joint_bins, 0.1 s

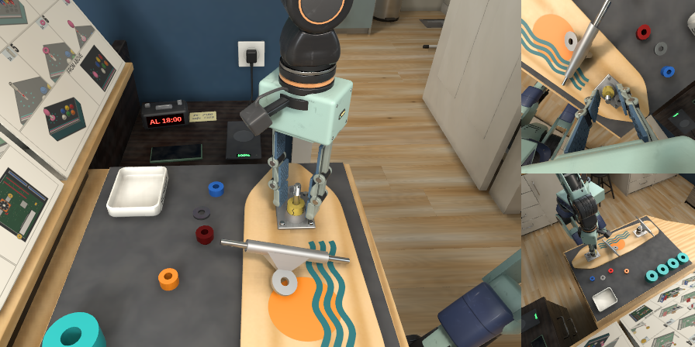R joints 70 27 47 108 -24 55 -52, 415 -239 67, 0 0 -100, 65 -76 0, 39. Torso joints 273. Base. Camera 603 149 466, -25 -73 -64, -95 32 0

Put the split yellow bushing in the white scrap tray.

128 128 128 128 128 128 128 36 128 128 128 128
